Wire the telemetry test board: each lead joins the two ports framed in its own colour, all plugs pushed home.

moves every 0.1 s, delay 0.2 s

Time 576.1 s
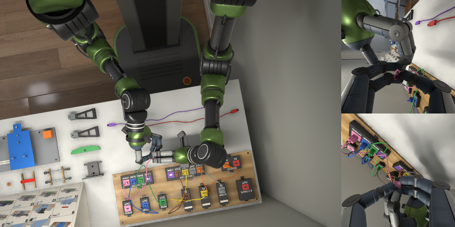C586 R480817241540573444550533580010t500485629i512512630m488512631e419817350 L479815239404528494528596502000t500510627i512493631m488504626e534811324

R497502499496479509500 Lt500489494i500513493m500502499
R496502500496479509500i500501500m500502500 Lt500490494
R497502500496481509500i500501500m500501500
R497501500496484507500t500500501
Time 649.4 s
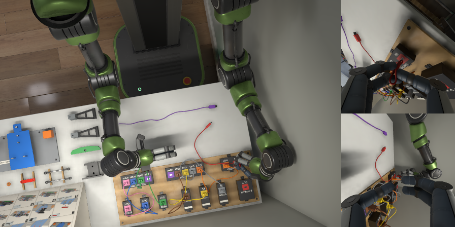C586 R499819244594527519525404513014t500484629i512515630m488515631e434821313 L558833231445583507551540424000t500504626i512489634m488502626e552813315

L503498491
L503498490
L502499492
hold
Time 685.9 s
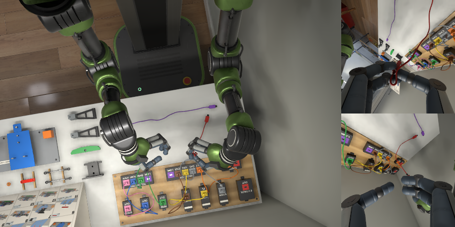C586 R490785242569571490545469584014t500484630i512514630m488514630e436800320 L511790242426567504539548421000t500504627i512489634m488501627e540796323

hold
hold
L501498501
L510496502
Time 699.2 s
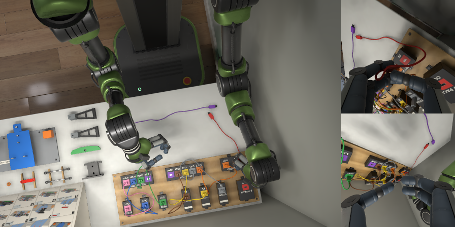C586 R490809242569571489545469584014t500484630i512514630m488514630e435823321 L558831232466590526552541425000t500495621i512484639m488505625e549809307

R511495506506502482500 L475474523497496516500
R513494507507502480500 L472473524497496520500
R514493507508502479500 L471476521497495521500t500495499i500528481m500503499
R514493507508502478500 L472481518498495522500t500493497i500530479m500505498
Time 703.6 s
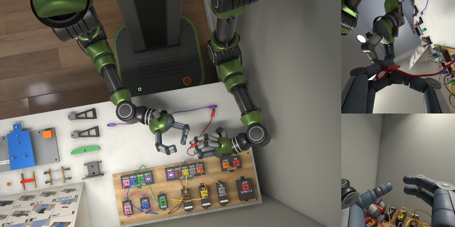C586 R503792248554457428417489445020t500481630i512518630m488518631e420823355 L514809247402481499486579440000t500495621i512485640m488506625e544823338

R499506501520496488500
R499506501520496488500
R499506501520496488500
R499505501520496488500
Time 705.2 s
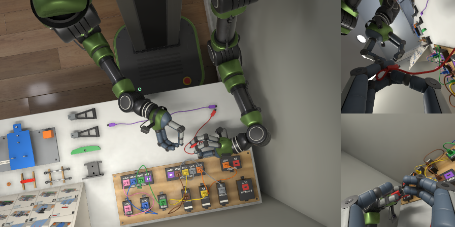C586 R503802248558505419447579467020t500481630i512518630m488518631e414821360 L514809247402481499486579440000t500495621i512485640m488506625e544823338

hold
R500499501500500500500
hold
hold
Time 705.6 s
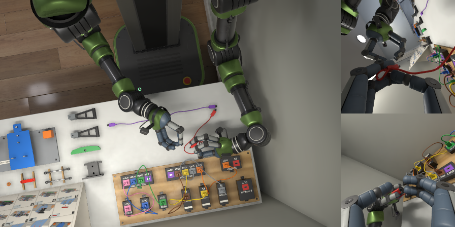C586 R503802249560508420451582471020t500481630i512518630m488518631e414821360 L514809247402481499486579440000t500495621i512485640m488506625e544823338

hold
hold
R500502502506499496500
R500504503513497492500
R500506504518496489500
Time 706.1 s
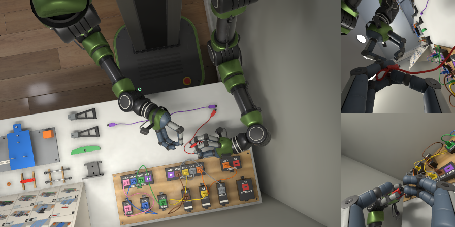C586 R503802249560508420451582472020t500481630i512518630m488518631e414821360 L514809247402481499486579440000t500495621i512485640m488506625e544823338

R500507504520496488500
R501507504520496488500
R501507504520496488500
R501506504519496488500
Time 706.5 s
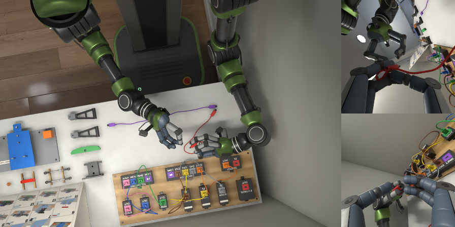C586 R503804249563514424459589483020t500481630i512518630m488518631e413821361 L514809247402481499486579440000t500495621i512485640m488506625e544823338

R501506504518496488500
R500505503514497491500
R500504502510498494500
R500502501506499497500
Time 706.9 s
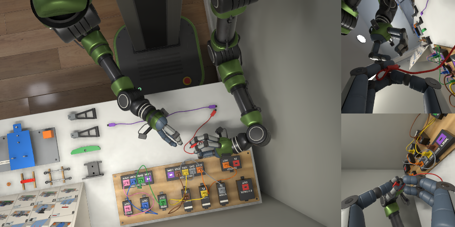C586 R504807251570523432474596505020t500481630i512518630m488518631e413821361 L514809247402481499486579440000t500495621i512485640m488506625e544823338

R500500501
hold
hold
hold
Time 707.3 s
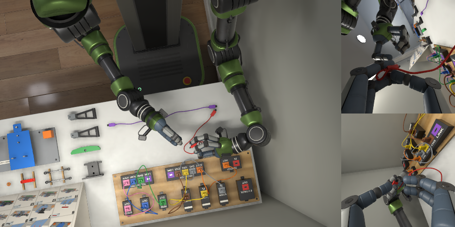C586 R504808251573525436479597514020t500481630i512518630m488518631e413821362 L514809247402481499486579440000t500495621i512485640m488506625e544823338

hold
R506499499499501498500
R514499496499502497500
R521499493500503496500
R524500491500504496500 L500500501
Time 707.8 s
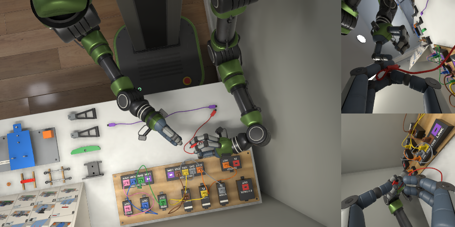C586 R504808251572525436479597514020t500481630i512518630m488518631e413821361 L514809247402481499486579440000t500495621i512485640m488506625e544823338

R522502490
R519503490
R511502493
hold
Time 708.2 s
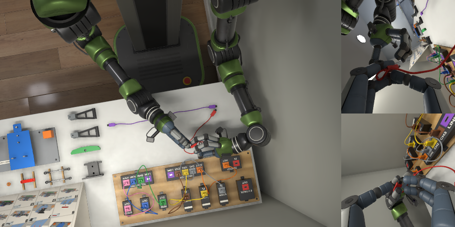C586 R511808248571521433484598514020t500481630i512518630m488518631e415823355 L514809247402481499486579440000t500495621i512485640m488506625e544823338

R501499500
R500499501t500505500i500496500m500496500
Ri500495500m500495500
Rt500505500
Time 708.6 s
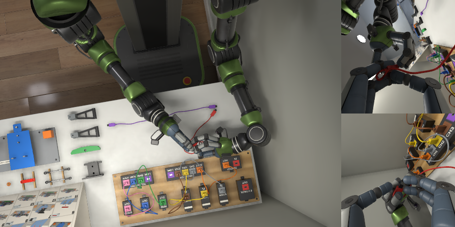C586 R514809246571521433485598514020t500481630i512518630m488518631e417823352 L514809247402481499486579440000t500495621i512485640m488506625e544823338

Rt500505500i500495500m500498500
Rt500501500i500501500
Rt500505496i500497498m500495497
Rt500511491i500492495m500490494
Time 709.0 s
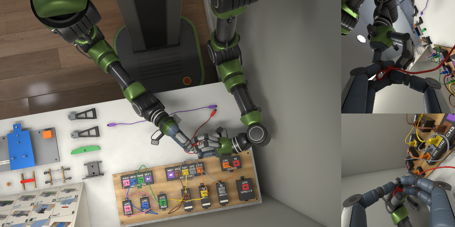C586 R515809246571521433485598514010t500486630i512513630m488514631e417823352 L514809247402481499486579440000t500495621i512485640m488506625e544823338

Rt500516488i500487493m500486492
Rt500510493i500492496m500489494
Rt500506498i500498500m500489496 Lt500494498i500528480m500503499
hold
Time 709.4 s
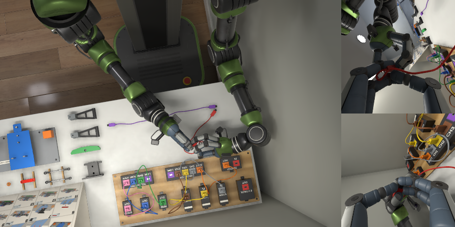C586 R515809246571521433485598514001t500492626i512506627m488513630e417823352 L514809247402481499486579440000t500495621i512485640m488506625e544823339

Rt500504499m500489496 Lt500496500i500525482m500501500
Ri500501501
Rt500504499i500502502m500491496
Rt500503499m500492496
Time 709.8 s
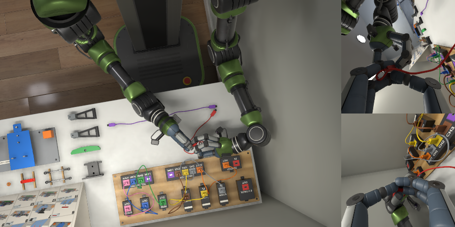C586 R515809246571521433484598514000t500492627i512504626m488513631e417823352 L514809247402481499486579440000t500495621i512485640m488506625e544823338

Rt500502500i500503502 Lt500499502i500523485m500499501
Rt500501499m500493496 Lt500508505i500514487m500491503
Rt500501500m500494497 Lt500518507i500503490m500482505
Lt500522508i500499491m500480506
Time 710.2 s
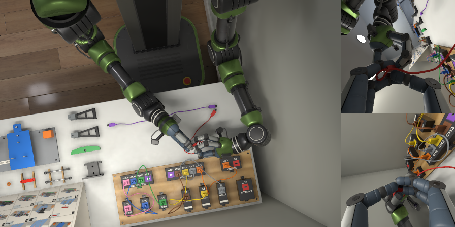C586 R514809246571521433485598514002t500491628i512506628m488513631e417823352 L514809247402481499486579440000t500495621i512485640m488505625e544823338

Lt500524509i500500491m500481506
Rt500503498m500493496 Lt500515506i500499494m500485504
Lt500505502m500490503
Rt500504498i500499500m500492496 Lt500499500i500501496m500492503
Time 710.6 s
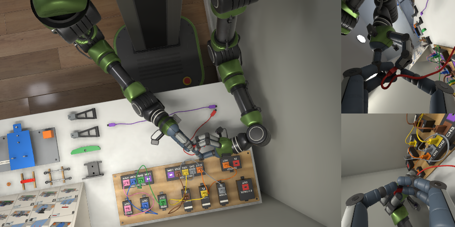C586 R514809246571521433485598514003t500490629i512507629m488513631e417823352 L514809247402481498486579440013t500516629i512483631m488490628e544823338

Li500502497m500493503
Rt500504498 Li500503499
Rm500492496 Lm500497502
Li500503501
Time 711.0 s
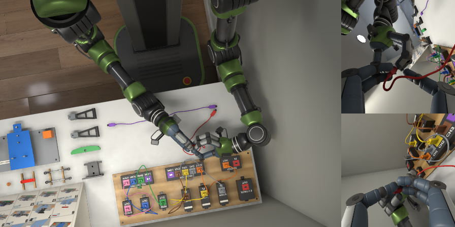C586 R514809246571521433485598514002t500490628i512507629m488513631e417823352 L514809247402481498486579440018t500517629i512483628m488482631e544823339

Rt500503499 Lm500500501
Li500502501
Lm500502500
Li500501501m500502500
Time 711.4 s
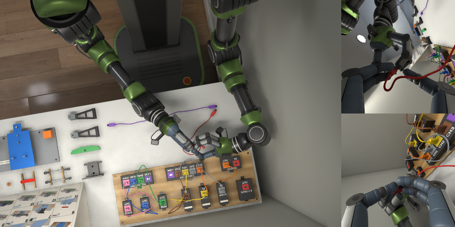C586 R514809246571521433485598514002t500491628i512506629m488513631e417823352 L514809247402481498486579440018t500517629i512484629m488480632e544823339

Rt500502499i500501500m500493496 Lm500503500
Lm500503499
Rt500502500m500493497 Lm500504499
Lm500504499
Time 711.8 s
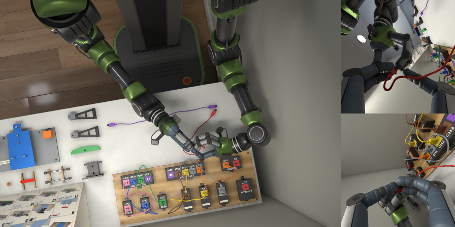C586 R514809246571521433485598514002t500491628i512506629m488513631e417823352 L514809247402481499486579440018t500517629i512484630m488481632e544823339

Rt500502499m500492496
Rm500493496 L499499502i500501500m500504499
Rt500501499 L499498503
Rt500501500i500501501 L500496504500497501500
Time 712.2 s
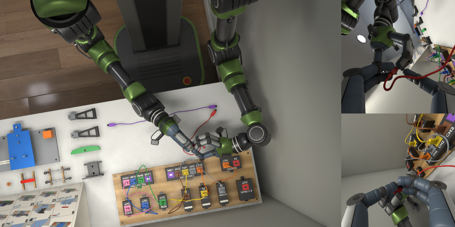C586 R514809246571521433485598514003t500491629i512507629m488513631e417823352 L514809247402481499486579440017t500517629i512484630m488483631e544823339

L502496504500492503500
Rt500502499 L504495504500486505500i500499500
L505495504501483506500m500500499
Rm500494497 L505495503501483506500m500499500
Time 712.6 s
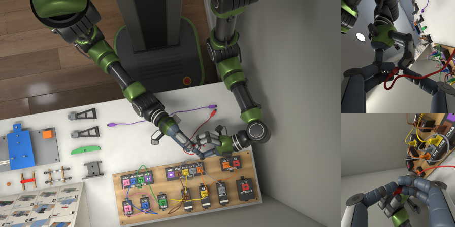C586 R515809246571521433485598514004t500489630i512508629m488513631e417823352 L515808248402479493488579440015t500517629i512485631m488486630e543823341

L505497501501486505500m500498500
L503498500500491503500
Ri500499500 L502499500
hold
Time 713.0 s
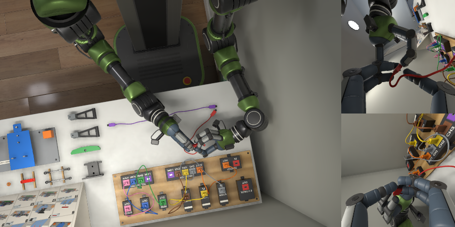C586 R515808246571521433485598514004t500490629i512508630m488513631e417823352 L517807248407474476494579439016t500517629i512484631m488485630e540825351

Ri500499499
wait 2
L499499501499495502500
L499500502498491505500
L498500502498489506500
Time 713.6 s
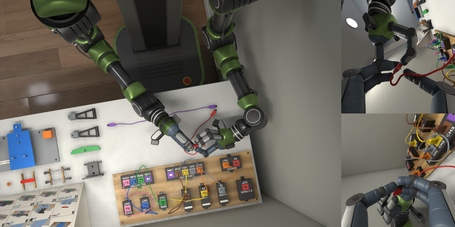C586 R515809246571521433485598514003t500490629i512507629m488513631e417823352 L517807248407473474495579438016t500517629i512484631m488484630e539825352

L499500503498490506500
L499499502
hold
hold
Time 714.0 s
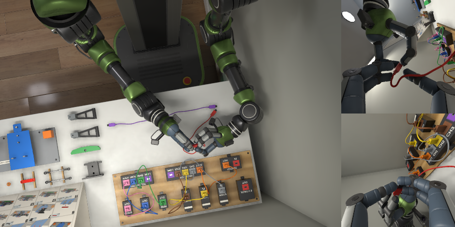C586 R514808246571521433485598514003t500490629i512507629m488513631e417823352 L517807248412467465497577436016t500517629i512484631m488484630e536825359

Lt500496500i500504500m500504500
Lt500495500i500505500m500505500
Li500505500
Lt500495500i500505500m500505500
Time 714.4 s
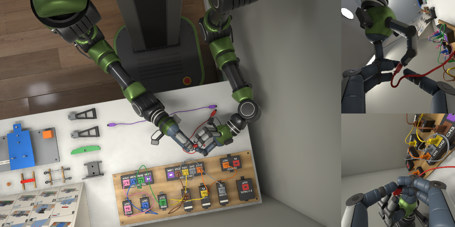C586 R515809246571521433485598514003t500490629i512507629m488513631e417823352 L517807248414466463497577436015t500517629i512484631m488485630e536825360

Lt500495500i500505500m500505500
Lt500495500i500505500m500505500
Lt500499500i500500499m500505500
Lt500501500i500500499m500505500
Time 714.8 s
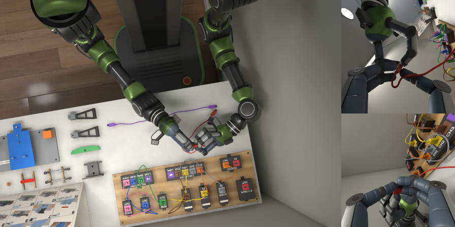C586 R514809246571521433485598514003t500490629i512507629m488513631e417823352 L517806248414466463497577436003t500511629i512490631m488491630e536825360

Lt500495496i500505497m500503498
Lt500485489i500513493m500509493
Lt500480484i500517490m500513490
Lt500482486m500511492
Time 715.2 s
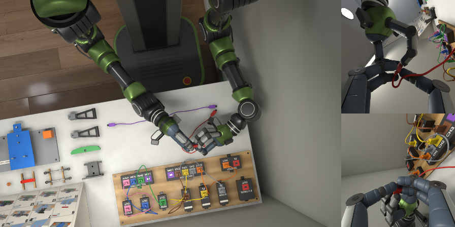C586 R514809246571521433485598514003t500490629i512507629m488513631e417823352 L517807248414466463497577436000t500510630i512491631m488495631e536825360

Lm500508495
Rt500504498
Rt500505497 Lt500485489i500519488
Rm500494498
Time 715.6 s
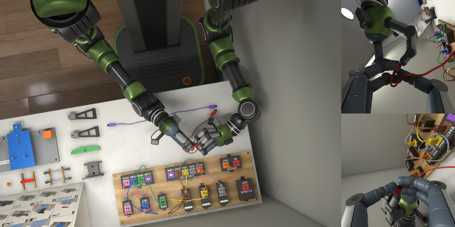C586 R514808246571521433485598514003t500489629i512507629m488512630e417823352 L517807248414466463497577436000t500506626i512489632m488500626e536825360

hold
Lt500483487i500520486m500508495
Lt500481485i500522485m500509494
Lt500480482i500524483m500511492
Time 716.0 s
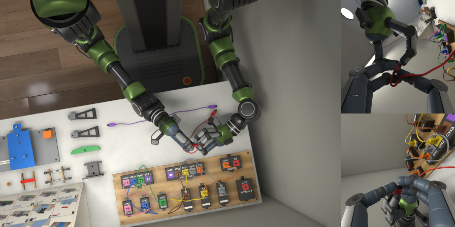C586 R514808246571521433485598515003t500490629i512507629m488512630e417823352 L517807248414466463497577436000t500505626i512489632m488501626e536825360

Lt500479481i500525482m500511492
Lm500511492
hold
hold
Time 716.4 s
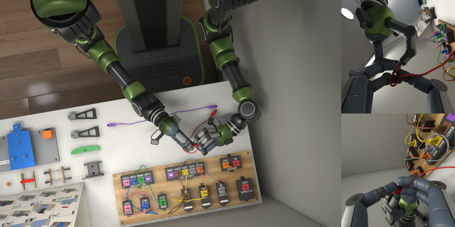C586 R514808246571521433485598515003t500490629i512507629m488512630e417823352 L517807248414466463497577436000t500505626i512489633m488502625e536825360

hold
hold
hold
hold
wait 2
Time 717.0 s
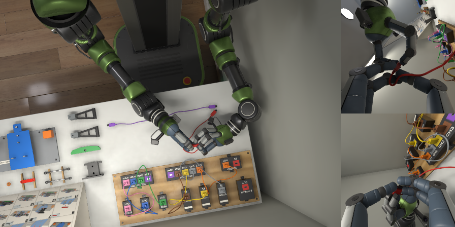C586 R514808246571521433485598515003t500490629i512507629m488512630e417823352 L517807248414466463497577436000t500504625i512488633m488502625e536825360

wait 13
Lt500481484i500526480
hold
hold
hold
hold
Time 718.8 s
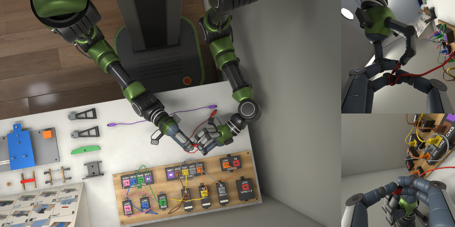C586 R514808246571521433485598515003t500490629i512507629m488512630e417823352 L517807248414466463497577436000t500503624i512488634m488503625e536825360

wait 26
Rt500506497m500495499
hold
hold
hold
hold
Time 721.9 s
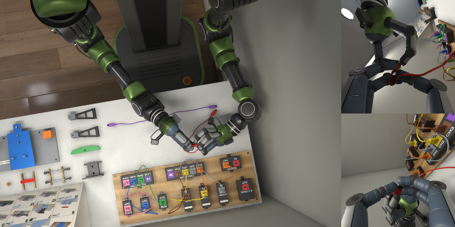C586 R514808246571521433485598515003t500490629i512507629m488512630e417823352 L517807248414466463497577436000t500503624i512488634m488503625e536825360

Rt500504497
hold
hold
hold
Rt500505497m500494498
Rt500506497i500499500
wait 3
Rt500505497
Ri500501500
Rt500504498
Rm500495498
hold
hold
Rt500505497m500494498
Ri500499500
hold
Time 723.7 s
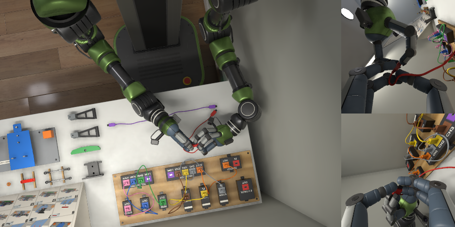C586 R514808246571521433485598515002t500490628i512507629m488512630e417823352 L517807248414466463497577436000t500503624i512488634m488503625e536825360

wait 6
Rt500504498i500501500m500495499 L499498501
R500496500e501496499 L499494501e500496501
R500488500e501489499 L499487501e500488501
R500479500e501480499 L499478501e500480501
R500471500e501475499 L499470501e500475500
R500468500e501473499 L499467501e500473500
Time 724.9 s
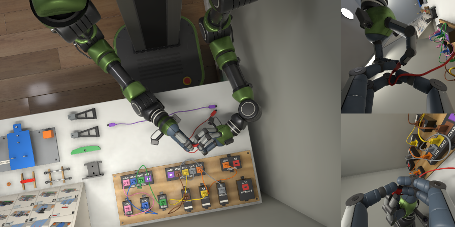C586 R514806246571521433485598515003t500490629i512507629m488512631e417822352 L517804248414466463497577436000t500503624i512488634m488503625e536824360

R500469500e501473499 L499467501e500473500
R500471500e501473499 L499470501e500473501
R500473500e500473499 L499471501e500473501
R501473500e500473499 L499472501e500473501
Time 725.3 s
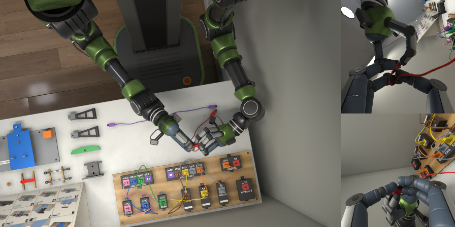C586 R514796246571521433485598515003t500490629i512507629m488512631e417813352 L517794248414466463497577436000t500503624i512488634m488503625e536815360

R501473500e500473499 L499472501e500473501
R500477500e500473499 L499475501e499473502
R500484500e500476500 L499482501e499476502
hold
